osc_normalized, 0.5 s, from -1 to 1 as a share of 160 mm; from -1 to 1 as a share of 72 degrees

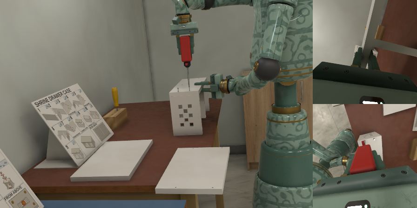R 420 125 1173, 1 0 -100, 100 -7 1, 42. L 393 -11 992, 95 -31 1, 0 -2 -100, 17. Base. Camera 301 1728 1297, 16 -96 -21, -98 -14 -11

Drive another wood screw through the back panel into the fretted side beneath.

[0.004, 0.003, -0.008, 0.000, 0.000, 0.000, 0.42, 0.000, 0.000, 0.000, 0.000, 0.000, 0.000, 1.00, 0.000, 0.000, 0.000]
